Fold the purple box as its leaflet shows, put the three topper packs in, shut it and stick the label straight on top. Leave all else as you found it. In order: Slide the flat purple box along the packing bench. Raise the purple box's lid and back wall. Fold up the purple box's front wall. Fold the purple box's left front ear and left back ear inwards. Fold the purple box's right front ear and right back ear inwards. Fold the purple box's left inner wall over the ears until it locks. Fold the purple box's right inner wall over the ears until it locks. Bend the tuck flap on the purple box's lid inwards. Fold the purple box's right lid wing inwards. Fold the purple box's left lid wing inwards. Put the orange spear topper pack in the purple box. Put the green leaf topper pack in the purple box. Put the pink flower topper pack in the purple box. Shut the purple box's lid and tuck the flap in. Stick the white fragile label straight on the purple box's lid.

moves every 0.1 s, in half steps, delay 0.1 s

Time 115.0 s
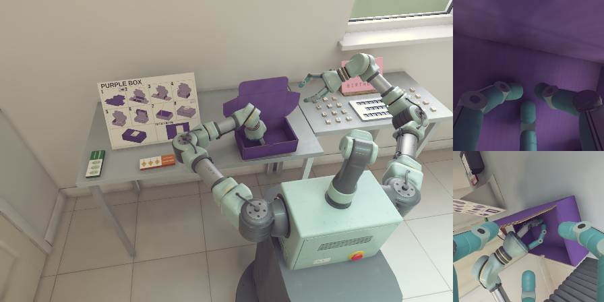C546 R583676509421561504546564439075t500454647i539523647m461523647e663669453 L534726488526589538553454571015t500516646i513492646m487492646e461678425

R458460556552448514500
R456476538557452511500
R454488520562454507500 Lm491491504
R444504505565456505500
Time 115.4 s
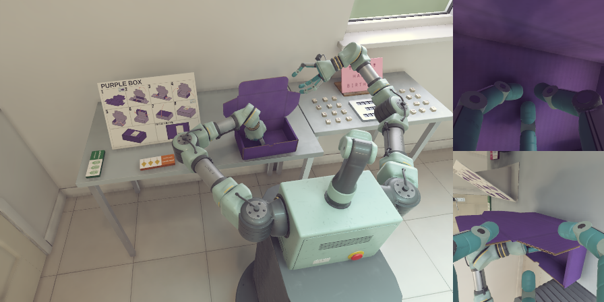C546 R575671517416555498554581477075t500454647i539523647m461523647e648665457 L534726488527589538553454571015t500516646i513492646m487492646e461678425

R433516496566458503500
R440518489566468503500
R463506483566480507500 Li506492504
R490492480570492512500 Lm490491504
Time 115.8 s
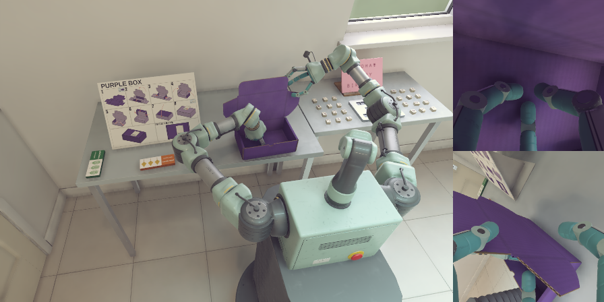C546 R566674516416554501553582520075t500454647i539523647m461523647e647669458 L534726488527589538553454571015t500516646i513492646m487492646e461678425

R503484479569498515500 Li507492504m490490505
R505486475570500516500
R506486472569500515500
R505492471570500516500 Li507492504
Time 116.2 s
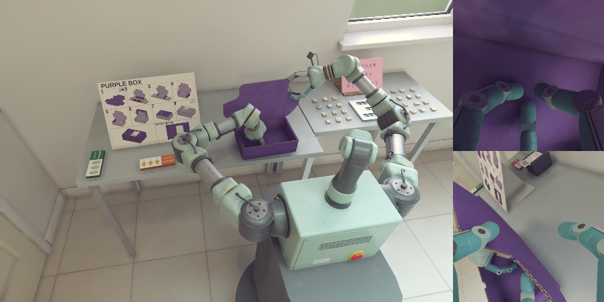C546 R566671513412542520546572552077t500455646i539523647m457522647e660678455 L534726488526588539552453571015t500516646i513492646m487492646e461678425

R504498469570500516500m505501500
R504508469572500515500m508501500 Lm489490505
R502514470572500515500m509501500
R502526470574498514500m509502500 Lm488490505
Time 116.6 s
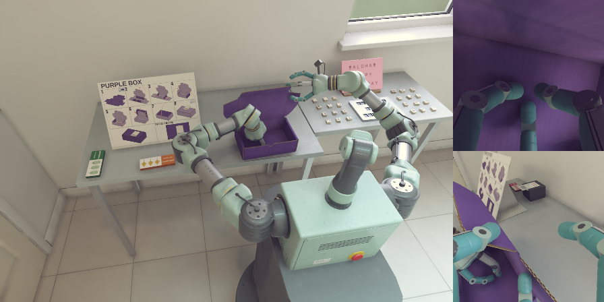C546 R568671509409523534541549577075t500456646i539523647m456519646e669690449 L534726488526588539552453571015t500516646i514492646m487493646e461678425

R500538471572498515500t500497500m509503500 Li507491504
R499538477558500512500 Lm488489505
R499528487536500508500m505506501
Rm501509502
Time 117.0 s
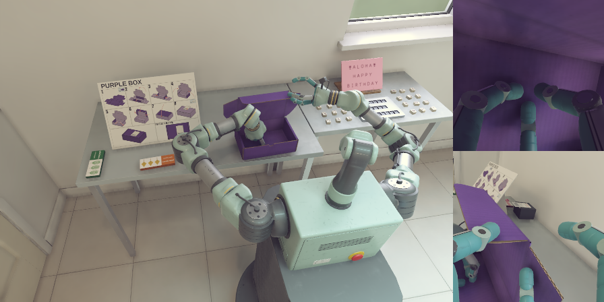C546 R568675504408503539539523589069t500455646i539523647m466517645e673702444 L534726488526588539552453571015t500516646i513492646m487492646e461678425

Rt500498501m498510502 Li508491504m487489505
Rm497510502
Rm495510501
Rt500498500m494510501
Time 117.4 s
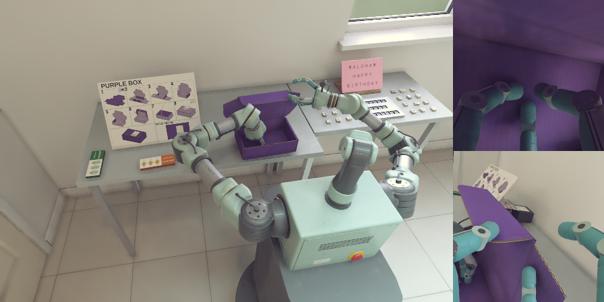C546 R568675504408502538538522590071t500454647i539523647m467520647e673703443 L534726488526589538553454571015t500516646i513492646m487492646e461678425

Rm493510501
R505508508492500495500m492510501
R530506521468500492500m492509500 Lm487489506
R552510533445498485500m492508500 Li509492505
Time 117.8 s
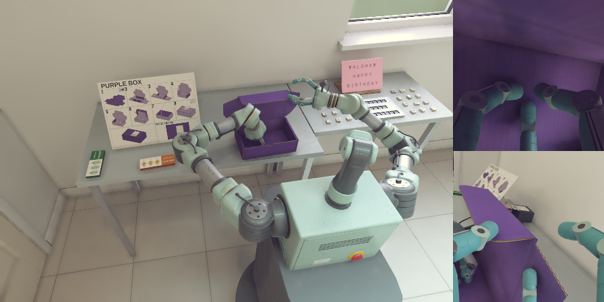C546 R569675505408505538538525589077t500452647i539523647m461525647e674702443 L534726488527589538553454571015t500516646i513492646m487492646e461678425

R554524532429490479500t500500499m495505499 Lm486489506
R538544518427480476500t500505499i494496499m507493499
R515560505427472476500t500512498i485491497m518485497
R503570498430466476500t500519496i476486493m527480493 Li510492504
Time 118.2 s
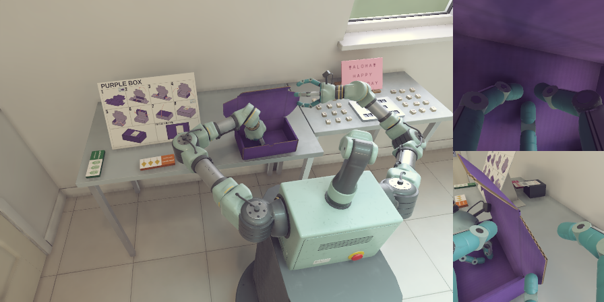C546 R577682509407529523536555575069t500456646i534520646m464523646e673693446 L534726488526589538553454571015t500516646i513492647m487492647e461678425

R497578495430464476500t500499501i505503501m497500501
R500570486436468479500
R508546461457480485500
R515520435
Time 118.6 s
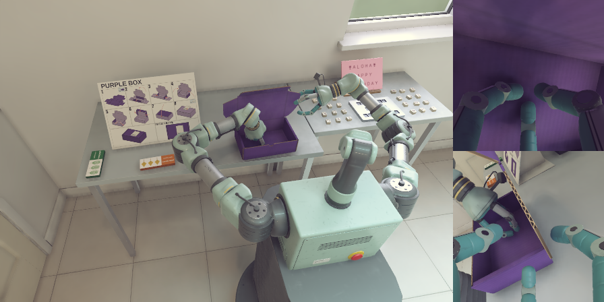C546 R577695506410543492531576557070t500456647i537521647m463521647e664689452 L534726488527589538553454571015t500516646i513492647m487492647e461678425

R511504417493502497500m497501500 Li511492504
R493500412499510498500 Lm486489505
R467500419499524498500 Lm485489505
R443500430500538500500i495498499
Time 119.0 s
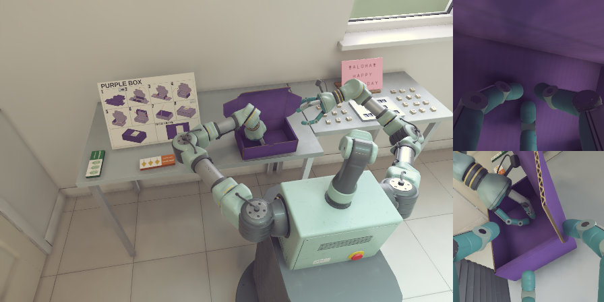C546 R577696493411545495535577554078t500455647i544525647m460522647e674692446 L534726488526588538552453571015t500516646i513492647m487492646e461678425

R425500446500548500500i494497499 Li511492504
R412500459501552502500i493497499e493504504
R405498475499554503500i493496500e463500524
R401496490499552503500i493496500e435504540 Lm484490505
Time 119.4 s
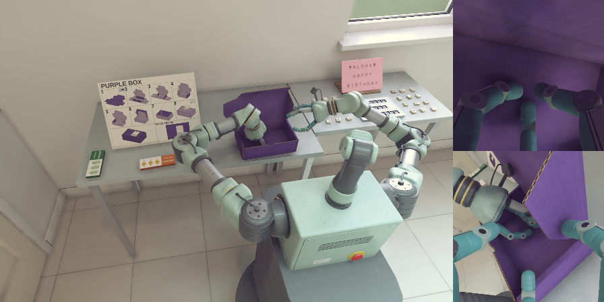C546 R565696486413545522550576541076t500455647i541525646m460522647e675693445 L534726488526588538552453571016t500516646i514492647m487492646e461678425

R405494511499552503500i494496500e419502548
R411494529501550502500i495496500 Lm484490505
R421494547501548502500 Li510493504
R434494552501540502500i499498500
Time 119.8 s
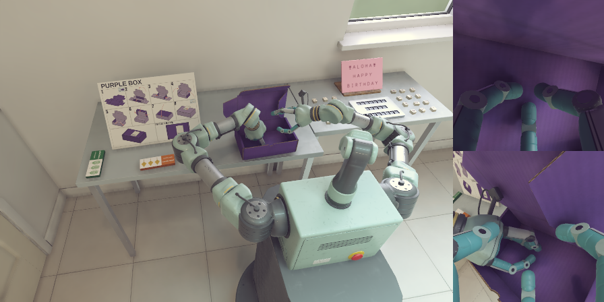C546 R551696490423544546559577525072t500455647i535521646m460522647e661693453 L534726488527589538553454571017t500516646i514492647m485492647e461678425

R457494540503526501500i501499500 Lm486489505
Ri503500501
Ri504500501
Ri505501501 Lm487489505
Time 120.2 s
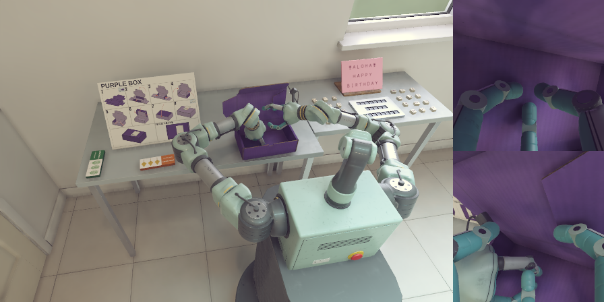C546 R545696495428544555561577519071t500455647i535521646m460522647e653692456 L534726488527589538553454571017t500516646i514492647m485492647e461678425

R500498500500500500500i506501500
Ri507501500
Ri507502500
Ri507502501 Lm488489505
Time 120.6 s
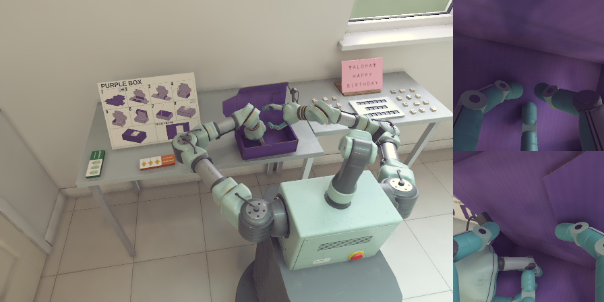C546 R545696495428544555561577518073t500455647i538521646m460522647e653692456 L534726488527589538553454571017t500516646i514492647m485492647e461678425

Li509492504
Ri506502501
Ri505502500
Ri505503500 Lm489488505
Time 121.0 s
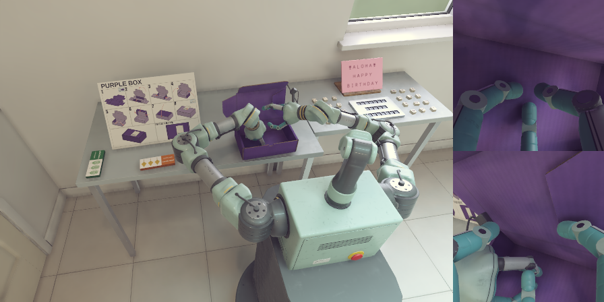C546 R545695495428544555561577519075t500455647i540522647m460522647e653692456 L534726488527589538553454571017t500516646i514492647m485492647e461678425

Ri504503500
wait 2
Li508492504
Ri503502500 Lm490488506
hold
Ri502502500
R507498493500496500500i502502500 Li507493503m490488505
R524500468500484500500
R544500443500472500500i501502500
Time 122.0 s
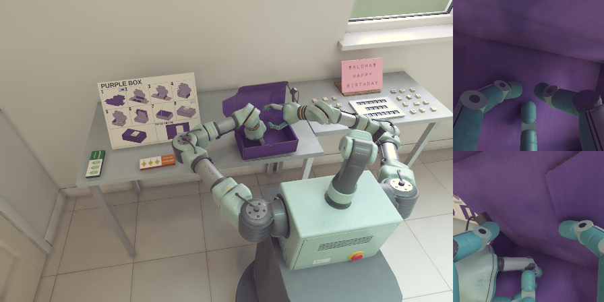C546 R546695495428544554561577519076t500455647i541523646m460522647e655693455 L534726488527589538553454571017t500516646i515492647m486492647e461678425

R560500428500462500500 Li506493503
R569498427500458500500e589508454
R574498426500460500500i500500501 Lm489488504
R567496435498468501500i499499501
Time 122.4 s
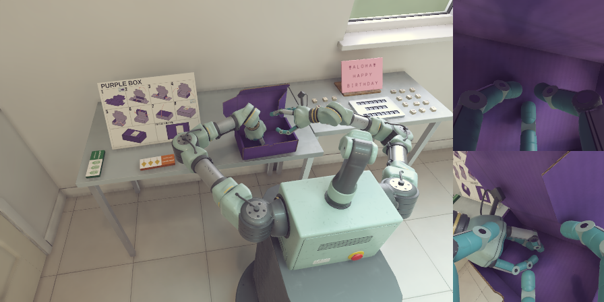C546 R556696483419544538556577531077t500455647i541525646m460522647e670694448 L534726488527589538553454571017t500516646i515492647m486492647e461678425

R544496455498480501500i498498500 Li505493502
R521498477
Lm490489504
Li504494503
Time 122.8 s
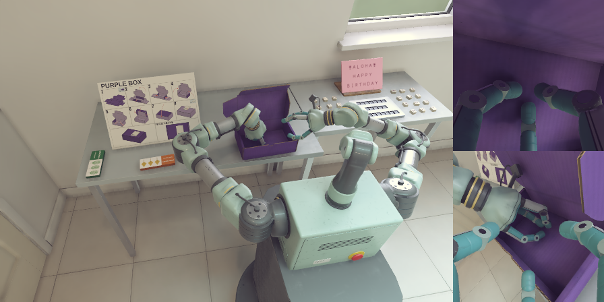C546 R563695476414543528552577537075t500455647i540523647m460522647e677694444 L534726488527589538553454571017t500516646i515491647m486492647e461678425

hold
Li504494503
hold
hold
R500500500 Li504494503m491489504
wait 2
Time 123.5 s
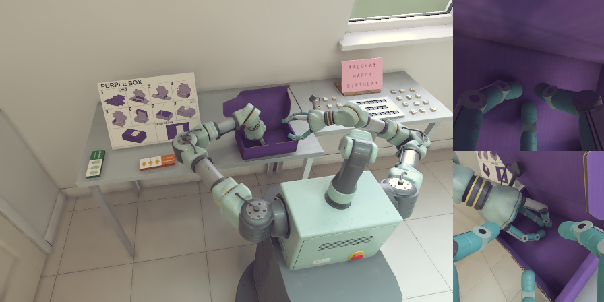C546 R563696476415544528552577537075t500455647i540523647m460522647e677694443 L534726488527589538553454571017t500516646i515492647m485492647e461678425

hold
R475502502481522493500t500502500i499499500m502499500 L501474494t500502500i505493502m490488504
R451506508465544487500t500511500i491495500m509495500 L503432493497500499500t500510501i514488502m481483503
R430512514453562483500t500512500i490494500m511494500 L501390487501502497500t500519500i523483500m472478500
R431518518451568479500t500513500i490494500m511494500 L493374478507506493500t500525500i521489498m478489497
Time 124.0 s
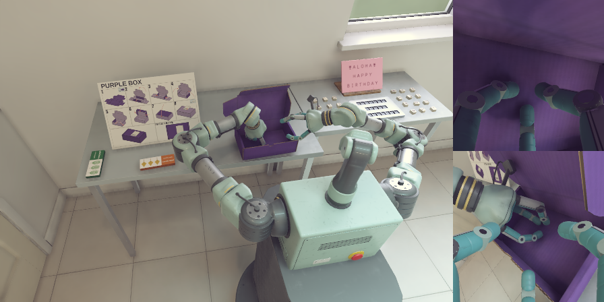C546 R559697477421551534559578520066t500460647i536521647m464520647e667690450 L535721488526589537553455572038t500521647i522484649m474480650e462673425

R440528522447564473500t500513500i489494500m512494500 L472390449518516484500t500521500i515495498m489498497
R449540528444556465500t500513500i489494500m512493500 L448418427532528472500i507499499m498504499
R460558533441544460500t500513500i489494500m512493500 L424442411544538465500t500505500m502504500
R465576534443534460500t500507499i489494499m510494499 L409456414550544463500m502502500
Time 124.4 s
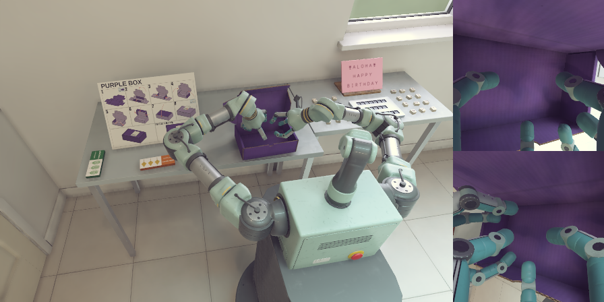C546 R549703482445574539570566473035t500476647i524514647m478513647e646680459 L530703480539581543554441560076t500545647i539477647m459476647e447673411

R477594531457522471500t500506499i495497499 L399460437549550473500
R488604529i495497500 L396462460547552484500
R499590520491504494500i499499499m503499499 L397464488544554495500
R502562511t500506498i492495497m508495496 L400468508540556503500
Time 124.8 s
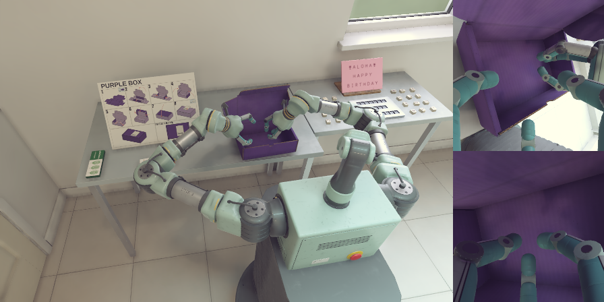C546 R545720487462589525574546451018t500484646i516510646m485508647e636683461 L513696470564560548556421525075t500545647i539477647m461477647e433682388

R503534501t500501500i499499500m501499500 L406472525538558504500
R501524497t500504498i494497498m505497497 L414480544540560503500e517522537
R501522497t500497501i502501502m496502502 L426492562540560500500e534528571
R502514499 L446510582537552498500
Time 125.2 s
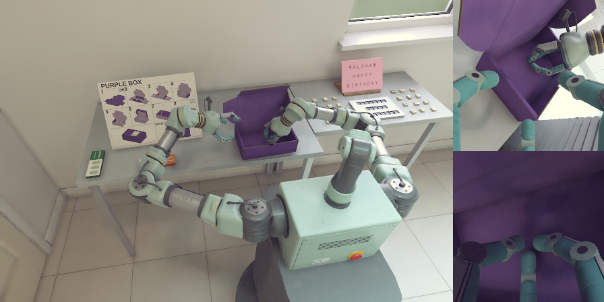C546 R546727488462589525574545450009t500487645i512506645m490506644e636687461 L497692474577551538559420487075t500545647i539477647m461477647e434685390

L463524593528542496500
Ri504504503m495504503 L478526573518526495500
R502508499i505505504 L491514541
Rm494506504 L498502511504504500500
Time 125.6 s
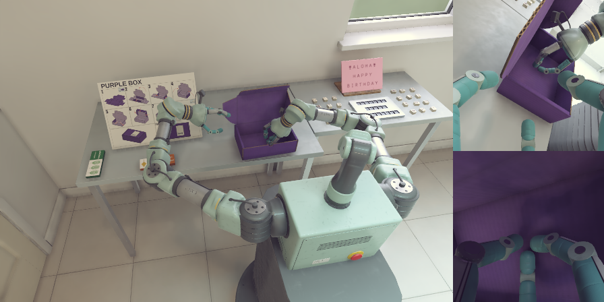C546 R546727488462589525574545451010t500484646i510505644m489505644e636687461 L491696488586543525550422462075t500545647i539477647m461477647e442687404

Ri507506504m494506504
Ri507507505m493507505
Ri508507505m492507505
Ri509508505m491508505
hold
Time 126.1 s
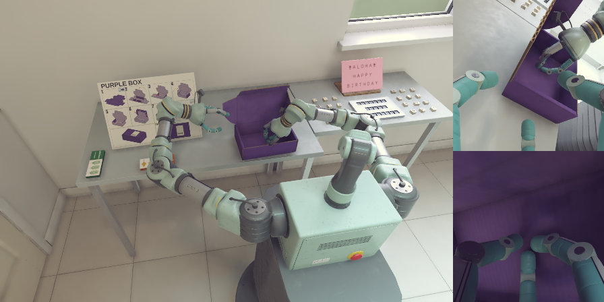C546 R546727488462589526574546451010t500484646i510506645m489506645e636687461 L491696488586544525550423461075t500545647i539477647m461477647e442687405

Ri510508505m490509505 L503498501
Ri511509505m489509505
Ri512509506m488509506
Rm488510506
Ri513510506m487510506 L502498499
Ri514510506m487510506
Rm487510506
Ri514510506m486510506 L514498503
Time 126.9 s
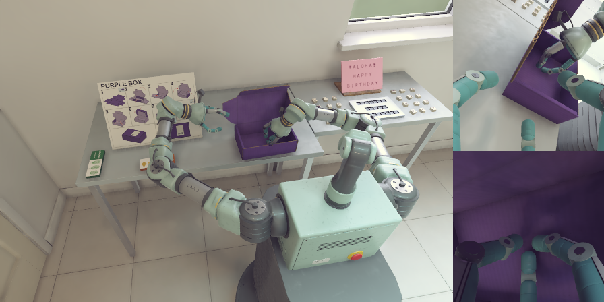C546 R545727488462589526574546451012t500484646i511507646m489507646e636687461 L491696488586544525550423461075t500545647i539477647m461477647e443687405

Ri515510506m486511506 L539498508
Rm486511505 L554498498
Ri514510505m485511505 L546498468500498500500
Ri515511505 L534498438500496500500
